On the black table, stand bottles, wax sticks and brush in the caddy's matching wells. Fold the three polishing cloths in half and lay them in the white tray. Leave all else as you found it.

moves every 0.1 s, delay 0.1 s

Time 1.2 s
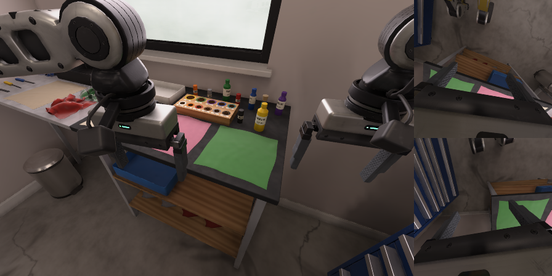C539 R556565301500600500403500524110e614521260 L474565301500600500403500524110e403519302 E514540

hold
E495510
E482535
E467567
E455591
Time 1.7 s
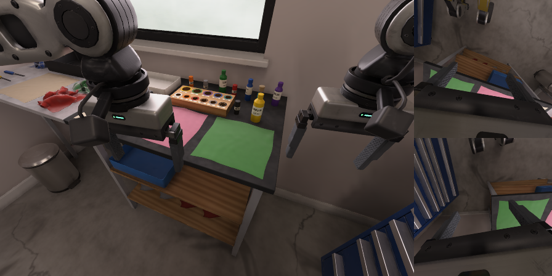C544 R553563304500600500402500520110e613520265 L471563300500600500402500520110e400518299 E512544

E452597
E460580
E475549
hold
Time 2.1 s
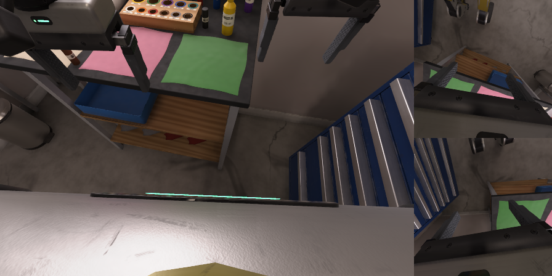C566 R538556317500600500400500502110e604513291 L459556299500600500400500502110e388511284 E501566

hold
hold
hold
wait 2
R501500500500502500500 L499500500500502500500
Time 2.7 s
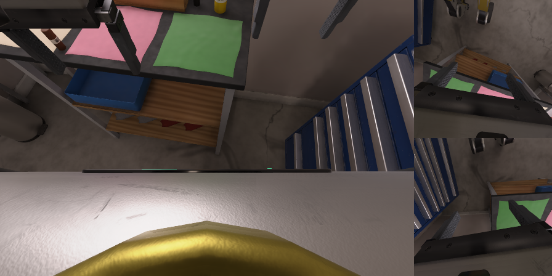C568 R536555319500600500400500499110e603512294 L457555298500600500400500499110e387510282 E500569

R503500499500504500500 L497500500500504500500
R506500498499508501500 L494500500499507501500
R508500497499512501500 L492500500499511501500
R510500497499516501500 L490500500499514501500
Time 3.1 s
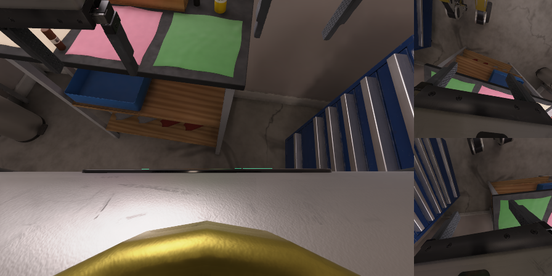C568 R538555319499600500400499506110e604512293 L456555298500600500400500505110e387510281 E500569

R512500496499518501500 L489500500499515501500
R513500496499518501500 L488500500499516501500
R512500496499518501500 L488500500499516501500
R512499496499518501500 L488500500499516501500
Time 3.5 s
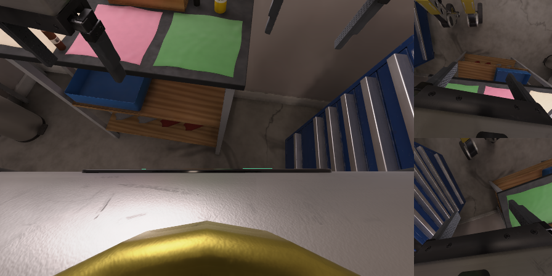C568 R542555317497600499405498531110e609513289 L451555298498600498404499527110e384512278 E500569

R512499496499518501500 L488500501499516501500
R512500496499518501500 L488500501499517501500
R512500497498518501500 L488500500499516501500
R512500497498518501500 L488500500499516501500
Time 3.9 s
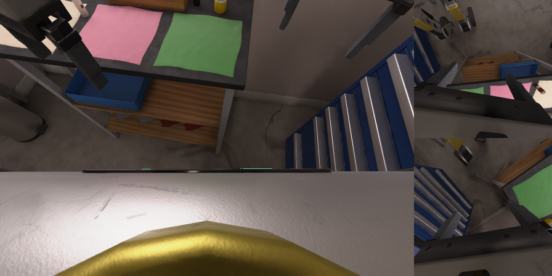C568 R548555315495600498417497556110e613514284 L446555299496600497414498550110e381514275 E500569

R512500497499518501500e509499487 L488500500499516502500
R512500496499518501500e509498486 L488500500499516502500
R512499496499518501500 L488500500499516501500
R512500496499518501500 L488500501499516501500
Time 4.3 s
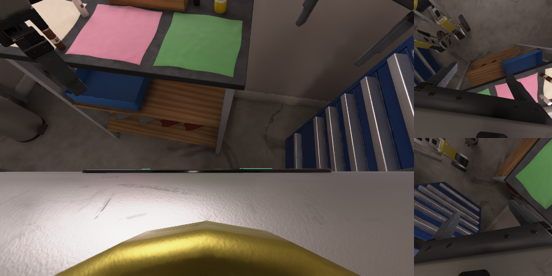C568 R553555314493600498436497576110e617514278 L441555298494600497428498570110e379516272 E500569

R512500496499518501500 L488500501499516501500
R513500497499518501500 L488500500499516501500
R513500497499518501500 L488500500499516501500e495500490
R512500496499518501500 L488500500499516501500e496498490
